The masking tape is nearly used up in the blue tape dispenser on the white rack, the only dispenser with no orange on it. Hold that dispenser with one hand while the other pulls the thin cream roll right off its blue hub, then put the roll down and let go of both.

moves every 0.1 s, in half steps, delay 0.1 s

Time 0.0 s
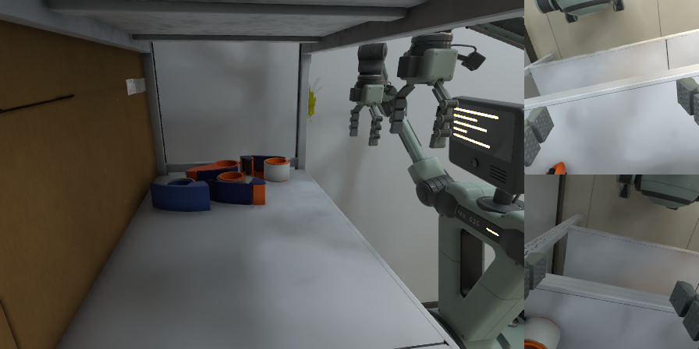C519 R577549464500600500512500401116e621527525 L575531389500600500512500401116e636510346

hold
R500496500 L500496500
R500482500e500482500 L500484500e500482500
R500466500e500464500 L500468500e501464498
R501454498e500456500 L500454500e500456500
R500448500e498456496 L500446500e499458507
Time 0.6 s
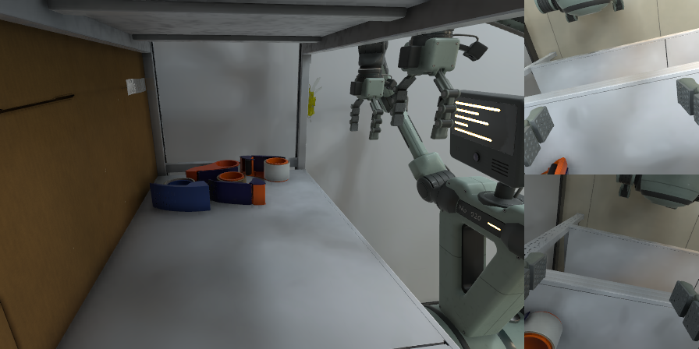C519 R577543464500600500512500401116e621523524 L575526389500600500512500401116e636506347

R500454500e500458497 L500452500e498460503
R500460500e500460500 L500460500e498460499
R500460500e500460500 L500460500e503458502
R500460500e500460500 L500460500e502460501
R500462500e500460500 L502462501e498462496
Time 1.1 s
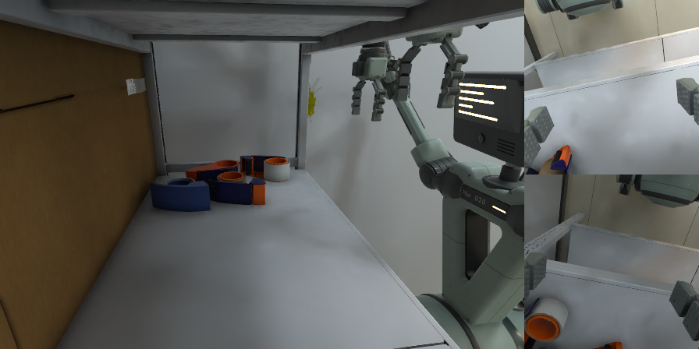C519 R577530464501600500512500401116e621511524 L575513389500600500512500401116e636495348

R500472500e502464504 L500472500e501462493
R500486500e501478506 L498486499e503474492
hold
L500500500
hold
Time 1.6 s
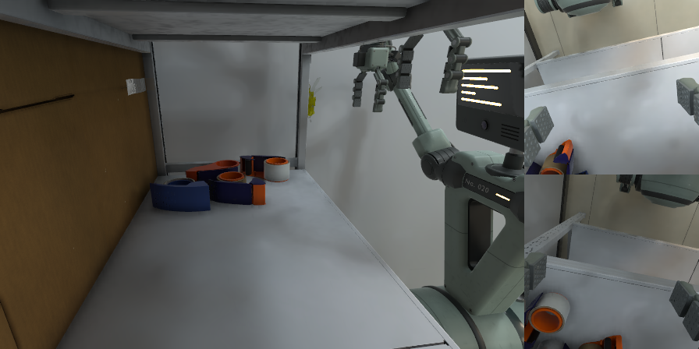C519 R577525464500600500512500401116e621504525 L575508389500600500512500401116e636487346

hold
L495506504499494507500e501502493
L487512507499486514500e502504481
L476522514500476523500e502506471
L467532520501466534500e501508463
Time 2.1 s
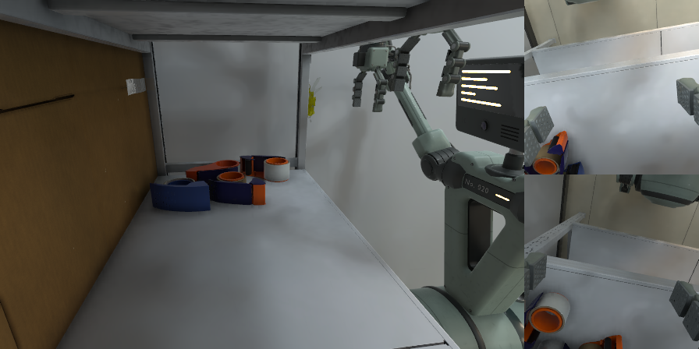C519 R577525464500600500512500401116e621504524 L573510390492600499519501402116e637487344

L459538524506458541500e502512458
L451540528511454544500e497514462
L447540529516452545500e489516466
L444540530521452544500e479518471
L439540529526454541500e470520477
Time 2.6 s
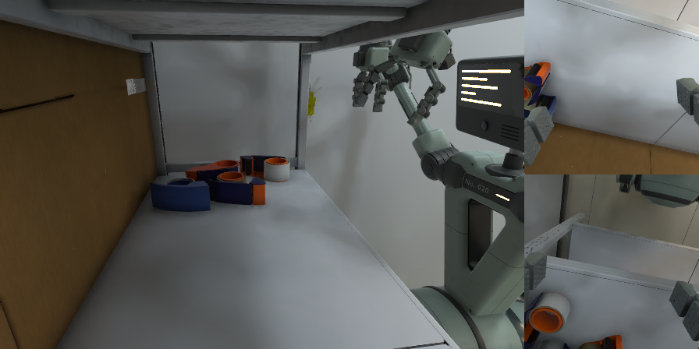C519 R577525464500600500512500401116e621504525 L560521398455589496554524420116e636491335

L435540528531454539493e459520484
L431538530535454537500e449524491
L428536530539456535481e442526500
L424536529541458532500e452516513
L422536528544458529470
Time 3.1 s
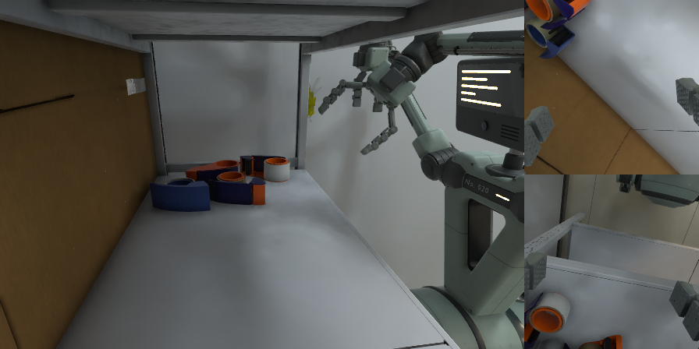C519 R577525464500600500512500401116e621504525 L541531406428569495565565462112e623496332

L419536529547458524500
L418534527550460521477
L416532526552460518500
L414530526553460516482
L414528526554460512500e451522553
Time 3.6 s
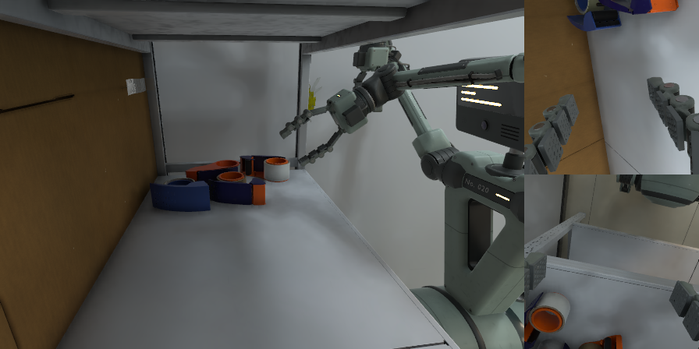C519 R577525464500600500512500401116e621504525 L518541414417556493553582522071e612499343

L412528525554460509486e450526555
L413528524555460507500e447534555
L414528522555460507494
L416526523555460507500
L416526523554460506500
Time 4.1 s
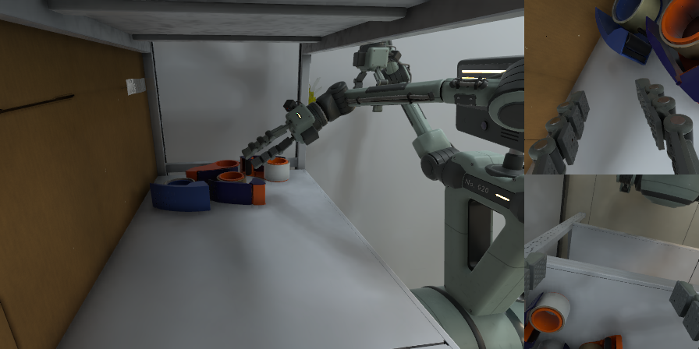C519 R577525464500600500512500401116e621504525 L495548421417554490528558577051e597507357

L418526525554460506500
L420526524555460507500
L427524522551462506500
L435520518544466506500
L453514514531476506500
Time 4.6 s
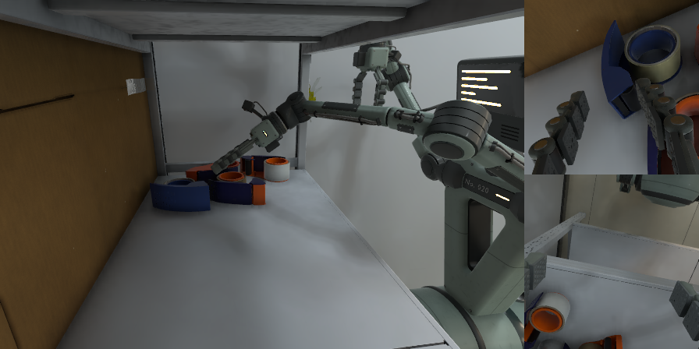C519 R577525464500600500512500401116e621504525 L473555428419556486493513599051e585524375

L471508508519486505500
L486502502510492503500
hold
hold
hold
hold
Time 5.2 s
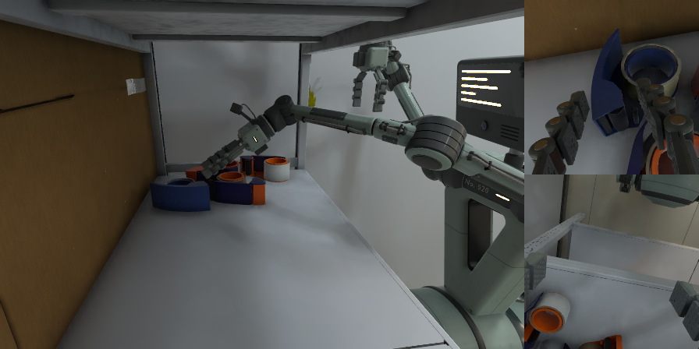C519 R577525464500600500512500401116e621504525 L468557430419556486482500598051e582531384

hold
L494510495
L488520493
L480534490500498500500
L477542487
L480542490500498500500
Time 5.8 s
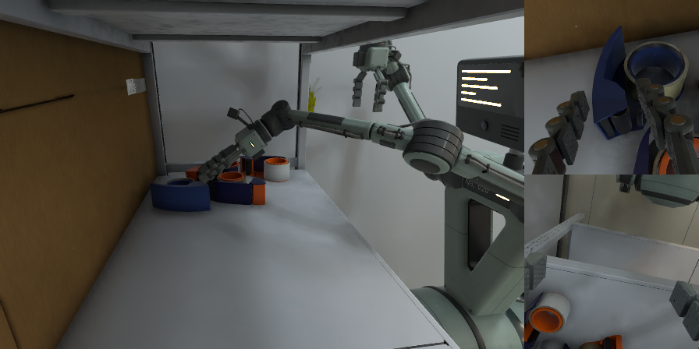C519 R577525464500600500512500401116e621504525 L465561428419556485482500598051e581534384

L485534493
L491522498
L496512499
hold
hold
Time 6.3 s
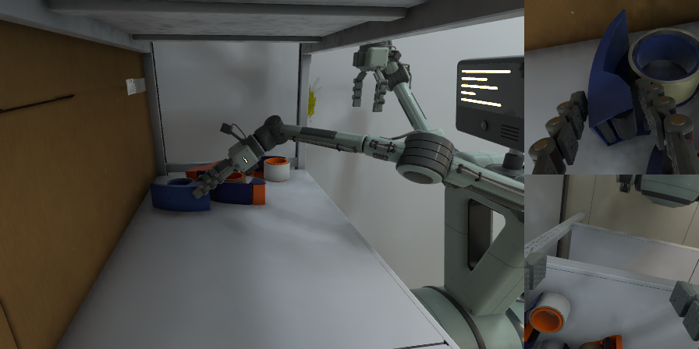C519 R577525464500600500512500401116e621504525 L461569426419556484481500598051e579539384

L500500500500500500475
L500500500
hold
hold
hold
hold
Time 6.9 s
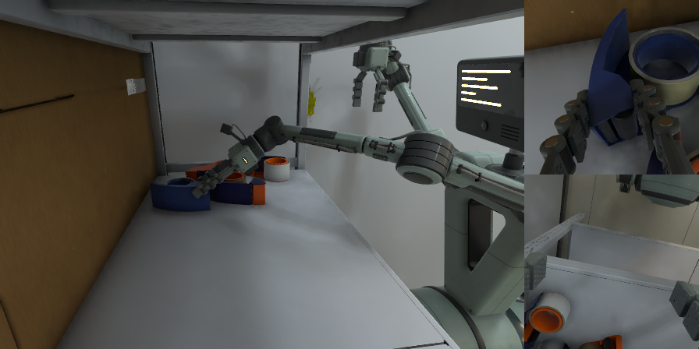C519 R577525464500600500512500401116e621504525 L461569426419556484481500598038e579539384

hold
hold
hold
hold
R493508492499506504500e494506505 L499494494
R485518483497514510500e485512509 L498488483
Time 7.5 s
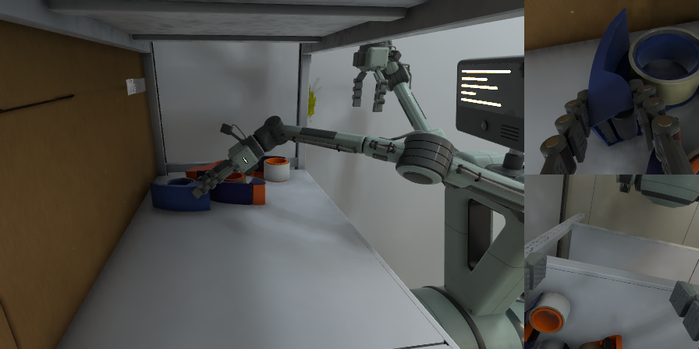C519 R577525464500600500511500401116e621504525 L461569426419556484481500598037e579539385

R475530470492526517500e479520514 L498480463500504500500
R466542456486536522500e472528516 L501474443500508500500
R458550447478544518500e469530517 L509474421502514501500
R451552442472550514500e466532514 L518480408500520500500
R450552441467552507500e460534512 L530490407500526500500e531460359
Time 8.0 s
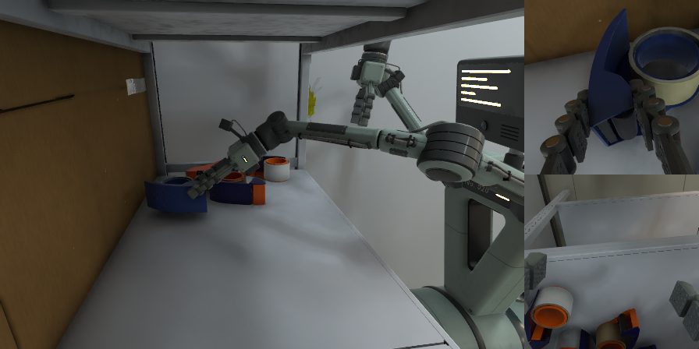C519 R568536453483598490479487403116e615510528 L462564411417556491489500599037e579532368

R447550444464552500500e463534509 L540498412501530498500
R448544447462552493500 L552500424501532498500
R446540448463550489500 L558500436500534500500
R446538453463548486500 L559498447500536500500
R444536454461548485496 L563500455500536497500
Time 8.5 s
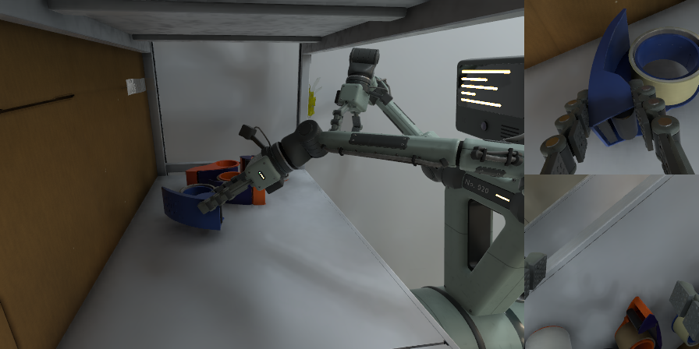C519 R553549438476592470436462434116e606517529 L476563390418555516520500598037e591527330

R440532456462548483500e481510498 L571502464498534499500
R436528458464548482495e481506492 L579504470500534500500
R435528457462548481500e477510490 L579512473500528500500
R432528457463548479500e474512488 L574522476501520498500
R428526462463546479500e474510485 L559524485501514498500
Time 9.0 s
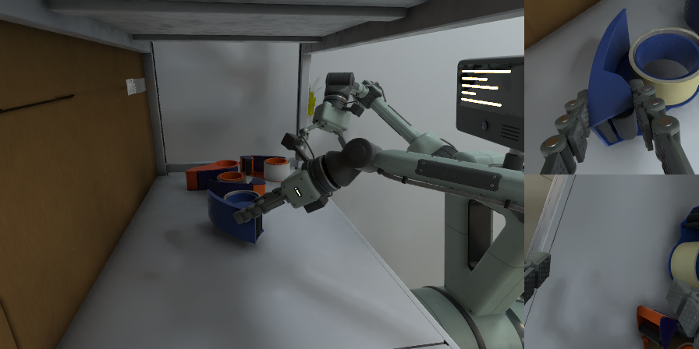C519 R536558425473582450409462485111e599520527 L496565381427556539547500588037e606534305

R428524462463546479500e474508482 L543522490
R427524464463546479500e472506478 L525518497
R425524462463546479500 L510510500500502500500
R430522466465542480500 L503506500
R438520472469538481500
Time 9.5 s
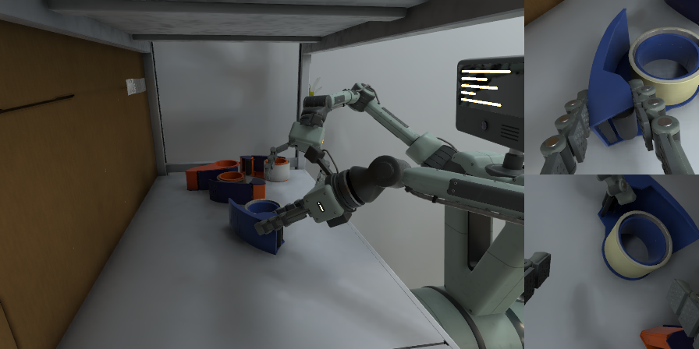C519 R517565414465570437408486536111e591522521 L505569379429556543552500586037e613538297

R453514479477528487500
R470508487485516493500
R486504495492508497500
hold
hold
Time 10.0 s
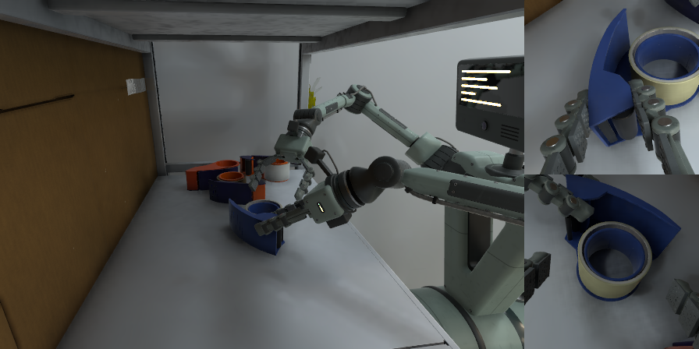C519 R508568410460563434415501553111e586523516 L505569379429556543552500586037e613538297

R494506495
R490516487
R487526477
R484532472
R482532471
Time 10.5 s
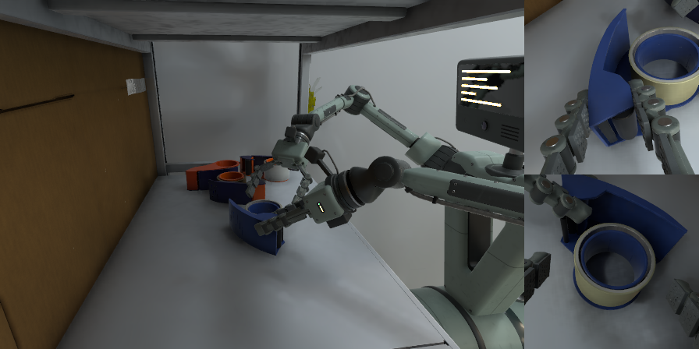C519 R506572406459563434415501553111e584523513 L505569379429556543552500586037e613538297

R484526475
R489516484
R495508491
hold
hold
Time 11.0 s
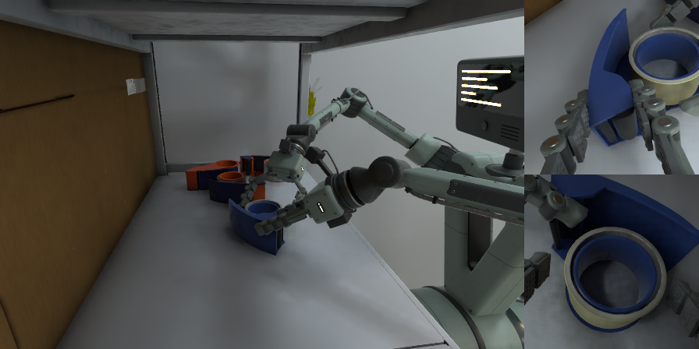C519 R503577401459563434415501553111e580525508 L505569379429556543552500586037e613538297

hold
R500500500500500500465
hold
hold
hold
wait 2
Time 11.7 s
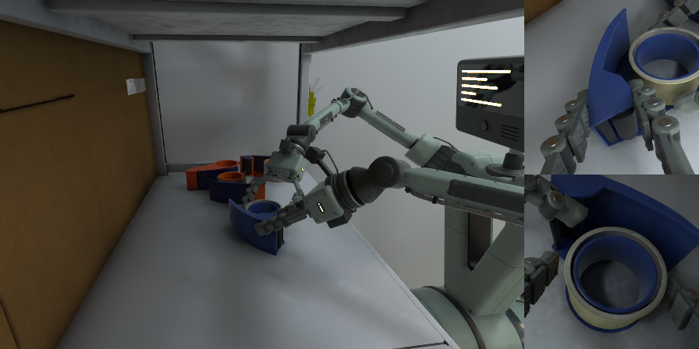C519 R503577401459563434415501553093e580525508 L505569379429556543552500586037e613538297

hold
hold
hold
hold
R500500497
R500496497
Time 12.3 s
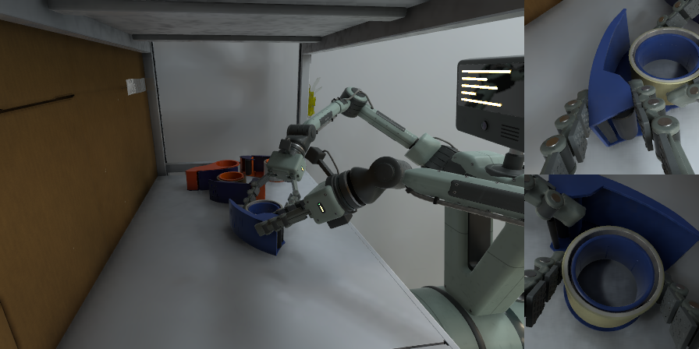C519 R502577401459563434415501553085e580525508 L505569379429556543552500586037e613538297

R501490498
R501484498
R500472497
R501466498e507488498
R500464500
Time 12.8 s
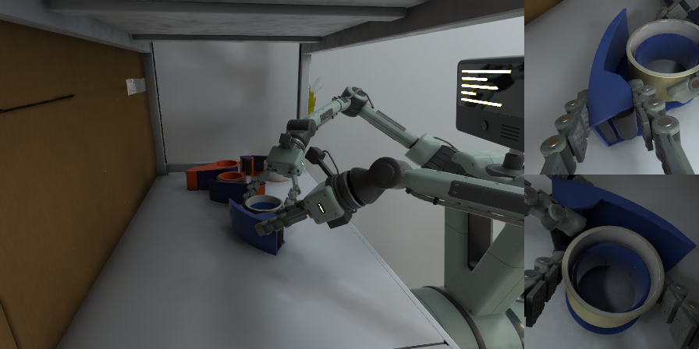C519 R502573401459563434415501553085e580524508 L505569379429556543552500586037e613538297

R498456499
R498456499
R500460500
R500470500
R500480500
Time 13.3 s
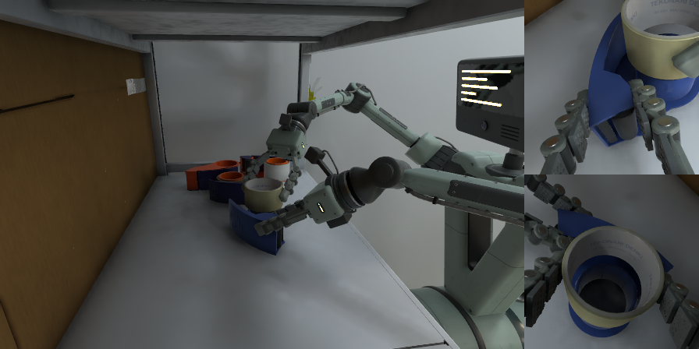C519 R502561401459563434415501553085e582521507 L505569379429556543552500586037e613538297

hold
hold
hold
hold
R508500503
R519500505
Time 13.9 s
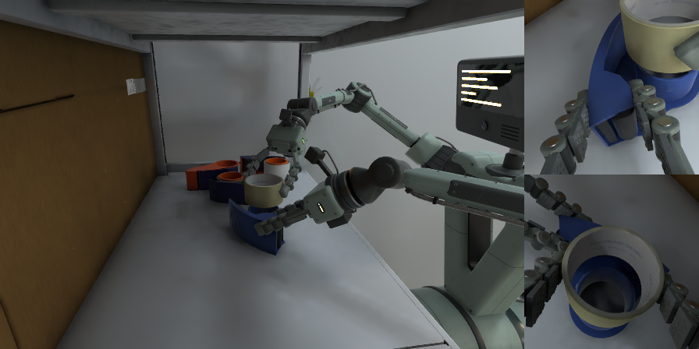C519 R503560401459563434415501553085e582521507 L505569379429556543552500586037e613538297

R537500511
R555502515
R566508519
R571514520e544480534
R565528518
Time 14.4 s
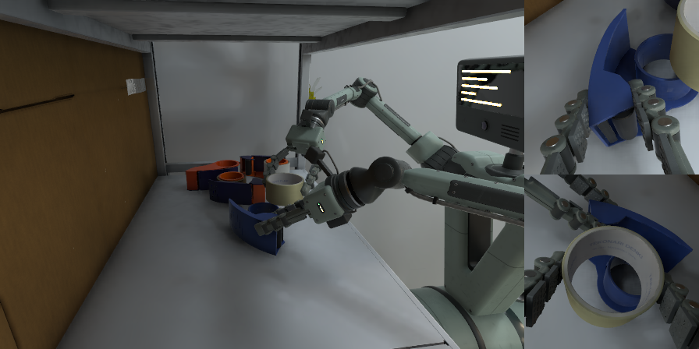C519 R516561405459563434415501553085e590517514 L505569379429556543552500586037e613538297

R555542515
R535552510e510510520
R521552506e495518514
R510546503e488520509
R504534501e487520507
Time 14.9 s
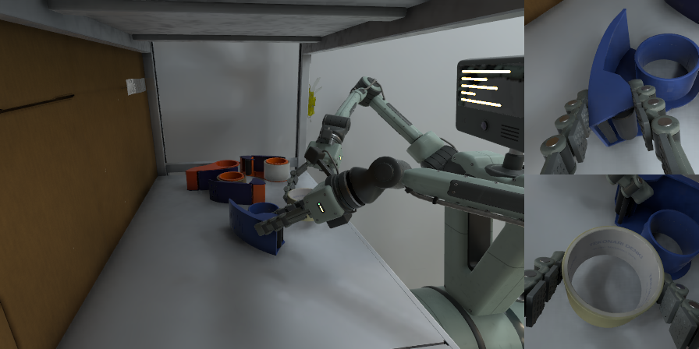C519 R527573408459563434415501553085e595517520 L505569379429556543552500586037e613538297

R502522501e491514505
R500512500
hold
R500502500500500500525
hold
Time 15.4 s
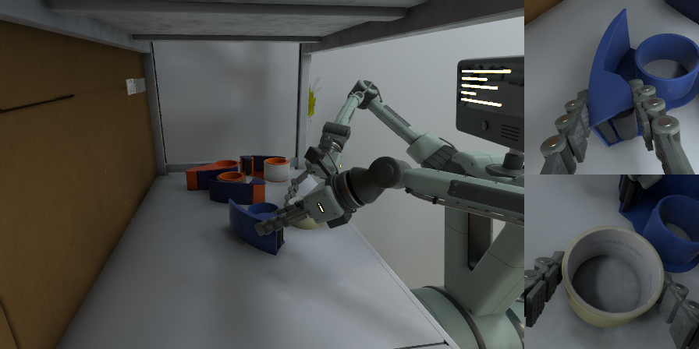C519 R528577408459563434415501553085e594519521 L505569379429556543552500586037e613538297

hold
hold
hold
hold
R500498500 L499500502
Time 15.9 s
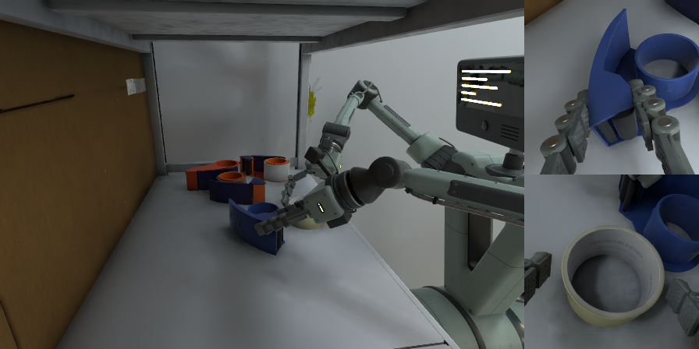C519 R528578408459563434415501553110e594520521 L505569379429556543552500586037e613538297

R504492505502500501500 L493494502
R510486513504500501500 L482488504500498500500
R525476530510498503500 L463476509500494500500
R540470543521496506500e531506535 L442470516500488500500
R555478556535492507500e530510533 L426474524502480501500
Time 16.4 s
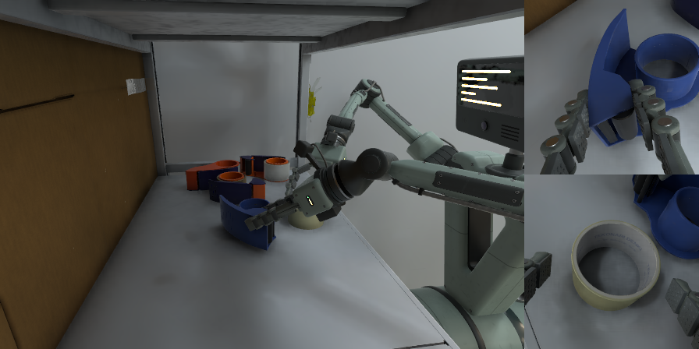C519 R532573413458566437415496552110e597519524 L498566380428557541549500587037e610537300

R564490565548490510500e530498523 L415482528500474503500
R566504564552488508500e523494513 L419492533499468502500
R563514559549488505500e514496505 L425498538499464502500
R547516544538492504500 L432500546500462503500
R529512528524496501500 L439500552500462503500
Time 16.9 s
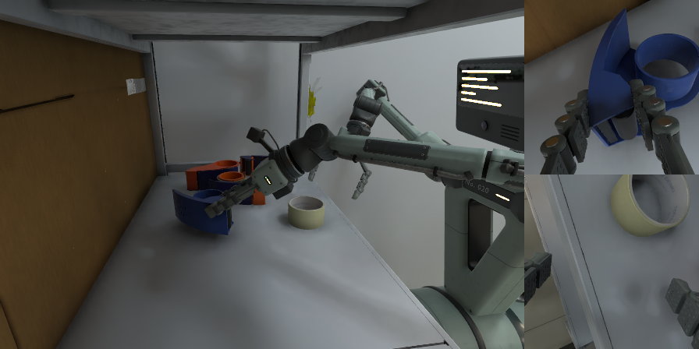C519 R548573430457583465412470536110e604520530 L477564389420557519523500597037e594529322

R515508514513498500500 L445498564500464503500e455488627
L448496576500466503500
L458498586500468503500
R500500500 L469504592500472503500
L481512589500480503500
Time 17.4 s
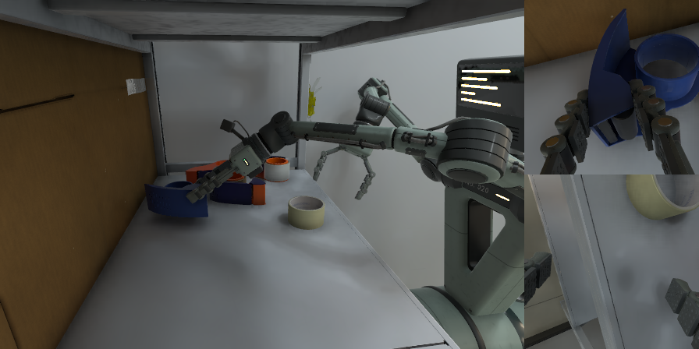C519 R551574432457586472411467533110e606518530 L463564409418557492490500600037e581529358

L491520579500486503500
L496522558
L501520538500496500500
L502514520
L503508510
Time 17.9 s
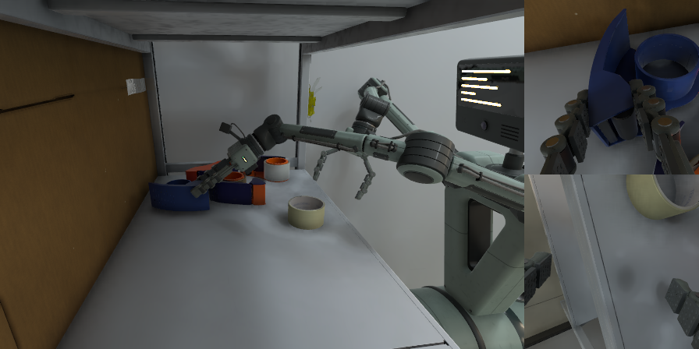C519 R551574432457586471411467533110e606518530 L461569426419557484480500598037e579539384

hold
hold
L500502500
hold
L500502500500500500514
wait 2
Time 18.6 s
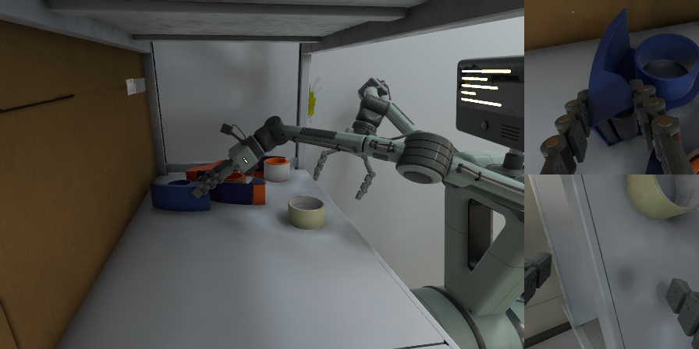C519 R551574432457586471411467533110e606518530 L461569426419556484480500598037e579539385

hold
hold
hold
L500498500
L504492501
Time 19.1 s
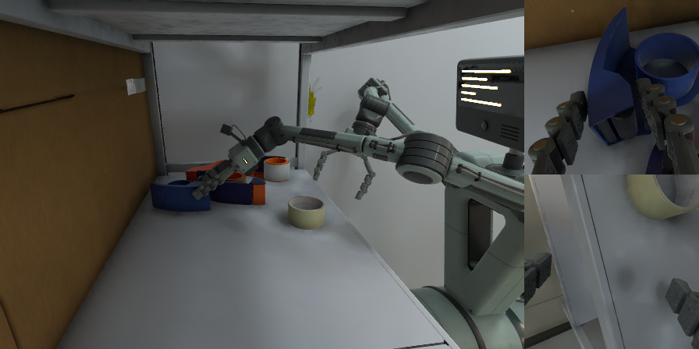C519 R551574432457586471411467533110e606518530 L461570426419556484480500598051e579539385

L512482501
L527468498
L542458498
L559450495
L573450494
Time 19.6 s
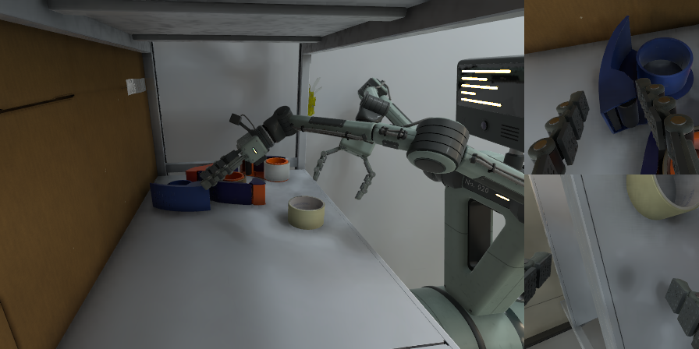C519 R551574432457586471411467533110e606518530 L469562426419556484480500598051e581532380

L576458491e536432454
L569468490
L550480491
L531488493
L514496498
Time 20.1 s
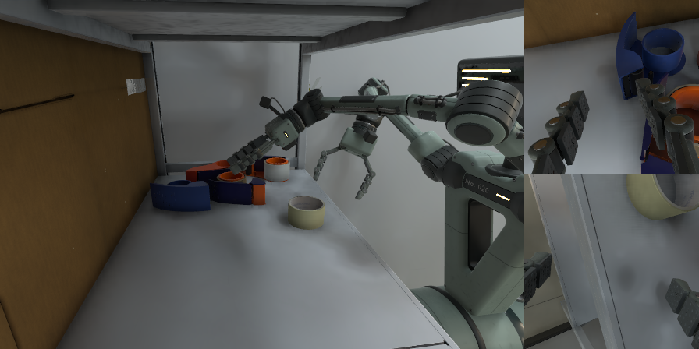C519 R551574432457586471411467533110e606518530 L486553424418555484481500598051e589516368

hold
hold
L500500500
hold
hold
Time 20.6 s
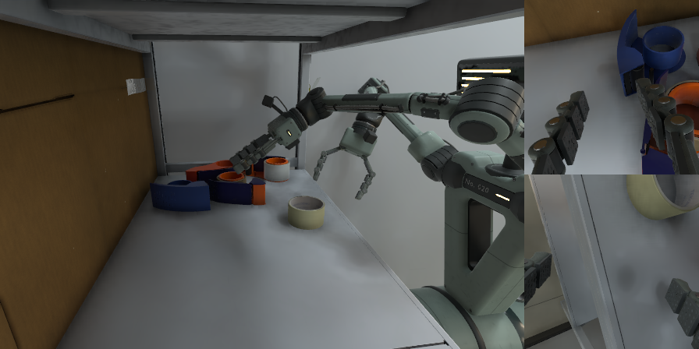C519 R551574432457586471411467533110e606518530 L487552424419556484480500598051e590515367

hold
hold
hold
hold
hold
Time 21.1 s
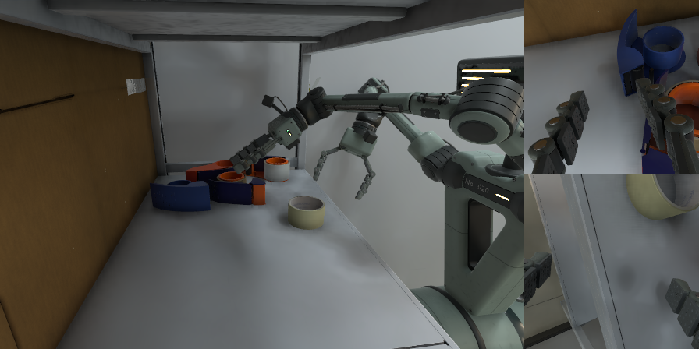C519 R551574432457586471411467533110e606518530 L487552424419556484480500598051e590515367

done
